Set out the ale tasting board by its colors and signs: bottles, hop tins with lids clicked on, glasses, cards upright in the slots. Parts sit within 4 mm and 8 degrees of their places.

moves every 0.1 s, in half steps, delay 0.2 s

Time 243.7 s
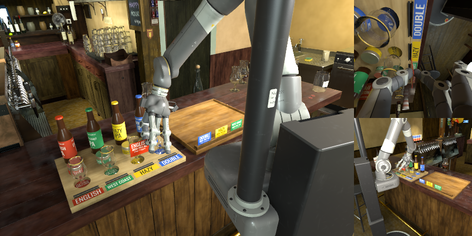C528 R464622432470590469557490418000t500489675i530606672m500509678r470594676e552493424

R442498459501500503500e446498468
R441498461e447500467
R443498462499500502500e448502465
R443498462499500502500e449504463
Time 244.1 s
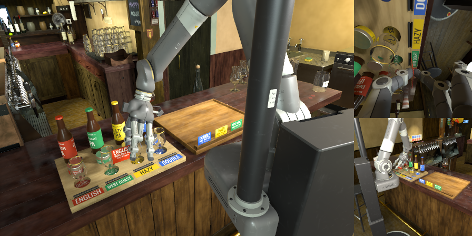C528 R451622422470590469557491418000t500489675i530606672m500509678r470594676e541492418

R441498461e450506461
R440498459e451508460
R438504455e447510458
R435508456e444514456
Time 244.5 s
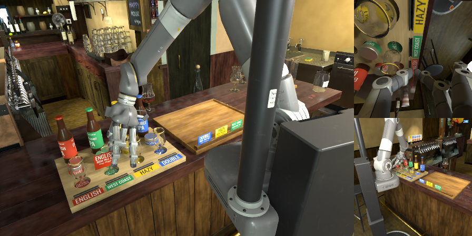C528 R438622414469590468557491418000t500489675i530606672m500509678r470594676e529493410

R440524459501500503500e440522459
R454552468e436530467
R471566481e440534476
R490558493e456528485
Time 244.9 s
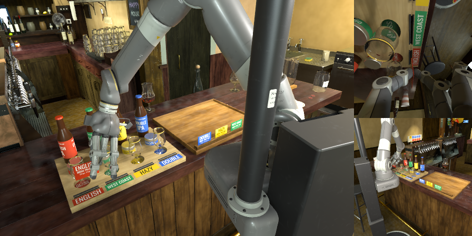C528 R424626404469589468557491419000t500489675i530606672m500509678r470594676e516497401

R500538500e475518492
R504516502
hold
hold
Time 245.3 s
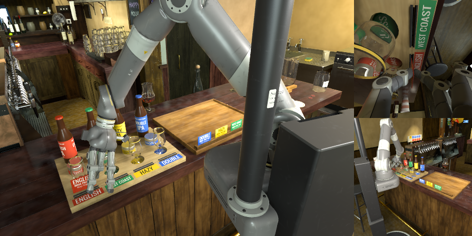C528 R421637403468589468557491419000t500489675i530606672m500509678r470594676e506503397

hold
hold
R502502501496500498500
R501504503495498497500
R498504504494496499500
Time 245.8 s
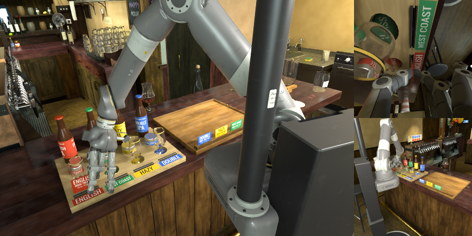C528 R422637403468589468557491418000t500489675i530606672m500509678r470594676e506503397

R499504502494496499500
R502508501
R502512501
R502514501
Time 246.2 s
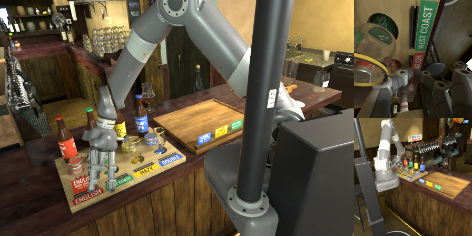C528 R421638403470588463559487420000t500489675i530606672m500509678r470594676e504505399

R504512502
R500510500502500496500
R496510498505500494500
R496508496505500494500
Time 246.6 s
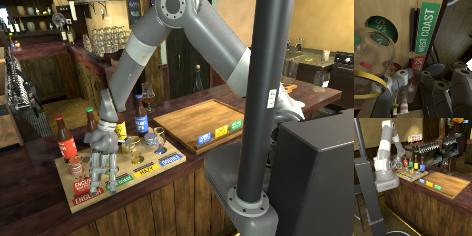C528 R422641404471588464559487420000t500489675i530606672m500509678r470594676e503507400

R497508496503500495500e487506478
R500504500502500496500
hold
hold
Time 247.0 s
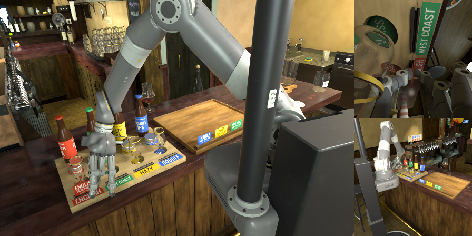C528 R421643403475591466558486420000t500489675i530606672m500509678r470594676e500508397

Rt500508497m500487495
Rt500503499i500501500m500496498
Rt500499500m500501500
Rt500498500m500502500
Rt500496500i500500501m500503500
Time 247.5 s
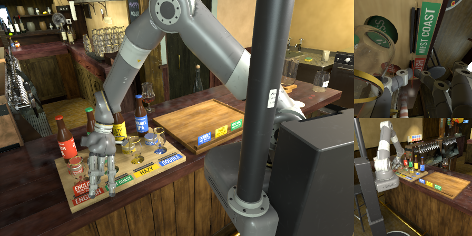C528 R421643403475591466558486420000t500489675i530606672m500509678r470594676e500508396

Rt500496500i500500501m500504500
Rt500494500i500508494m500506500r500513493
Ri500508494r500520489
Ri500511492
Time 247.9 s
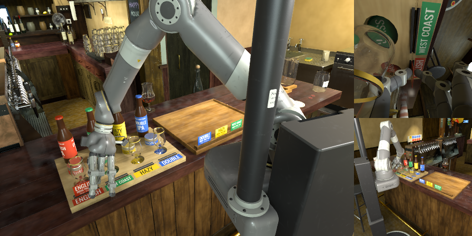C528 R421643403475591466558486420005t500485676i530606672m500513678r470595676e500508396

Ri500512490r500517488
R500496500i500510492r500512491
R500480500i500507494e507492486
R504458500t500498500i500504497m500501500r500505496e516482472
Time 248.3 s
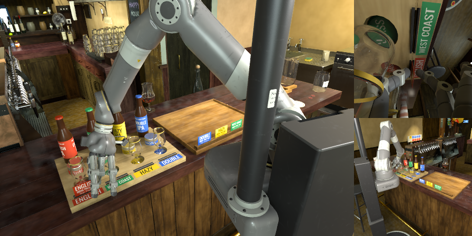C528 R421643403475591466558486420013t500481676i530619662m500517678r470617663e500508396

R518436500r500503498
R537428503
R569452510m500501500
R595484512
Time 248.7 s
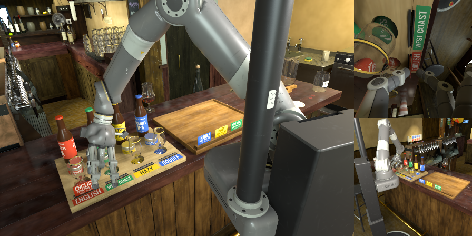C528 R423632403475591467558487420015t500480676i530625657m500518678r470625657e504504392

R605500518500500500500
R606502525
R605502535501500498500
R600502546
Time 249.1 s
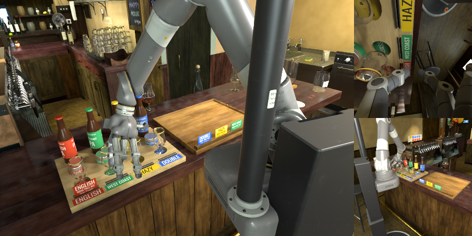C528 R444628406474591467558487420016t500479676i530625657m500519678r470625657e518495392

R593502556501500498500
R588504565
R586502568
R586502570501500498500
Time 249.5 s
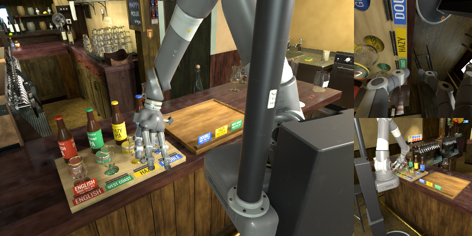C528 R466628417474591468558488419016t500479676i530625657m500519678r470625657e529490395

R585502572
R585502572
R583502571
R583502571
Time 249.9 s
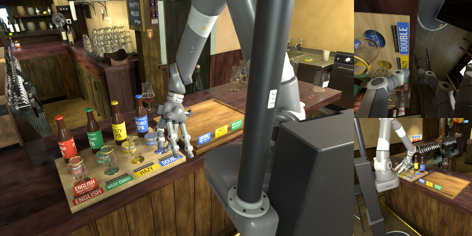C528 R485628433474591468558488419016t500479676i530625657m500519678r470625657e535489400

R584502569503502499500
R584504569
R584502569
R583502571
